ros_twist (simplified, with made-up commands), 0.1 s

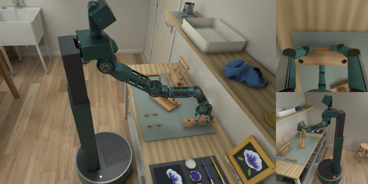R 625 -353 72, -2 -13 -99, -75 66 -7, 67, tips 0 -37 152, 32 19 152, -45 26 153. Base. Camera -144 -913 1035, 33 68 -66, 92 -39 6

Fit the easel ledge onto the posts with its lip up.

twist: {linear: {x: 0.002, y: 0.004, z: 0.002}, angular: {x: 0.00, y: 0.00, z: 0.00}}
gripper: {position: 0.052}
thumb: {thumb_x: 0.000, thumb_y: 0.000, thumb_z: 0.000}
index: {index_x: 0.000, index_y: 0.000, index_z: 0.000}
middle: {middle_x: 0.000, middle_y: 0.000, middle_z: 0.000}
cmd_vel: {linear: {x: 0.000, y: 0.000}, angular: {z: 0.00}}
